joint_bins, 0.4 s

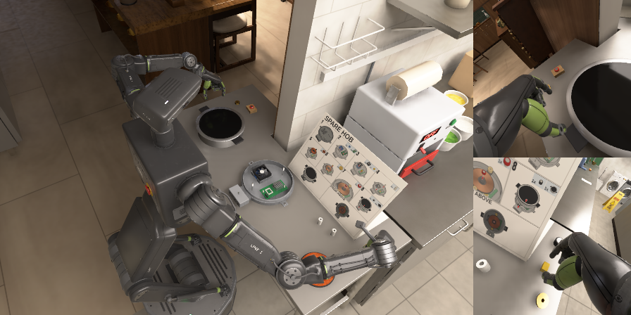R joints 38 49 -10 56 73 -69 -24, 557 -488 50, -2 26 -97, 99 11 1, 19, tips 15 23 124, 16 70 125, 6 44 74, -10 40 66, -21 39 59. L joints 11 89 -22 94 106 -45 -11, 442 462 114, -4 -19 -98, -98 19 1, 47, tips 15 -4 124, 15 -90 125, 6 -44 74, -10 -41 66, -21 -39 59. Torso joints 459. Base. Camera -174 -710 1205, 35 54 -76, 85 -52 2

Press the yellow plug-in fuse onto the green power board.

119 126 130 132 124 140 139 50 128 128 128 128 128 128 128 128 128 128 128 128 128 128 128 128 128 128 128 128 128 128 127 128 128 128 128 128 128 128 128 128 128 128 128 128 128 128 128 128 128 128
